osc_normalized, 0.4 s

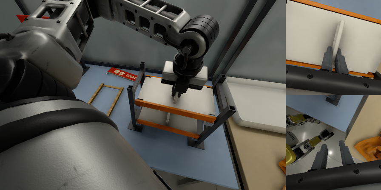R 348 -154 282, -11 20 -97, 91 -36 -18, 28. L 368 161 234, 19 9 -98, 48 -88 1, 8. Base. Head 45 49. Camera 95 55 533, 46 46 -75, 71 -71 0

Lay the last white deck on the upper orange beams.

[0.000, 0.000, 0.000, 0.000, 0.000, 0.000, 0.49, 0.004, 0.021, -0.044, -0.071, 0.043, -0.002, 0.99, 0.000, 0.000, 0.000, 0.000, 0.000]
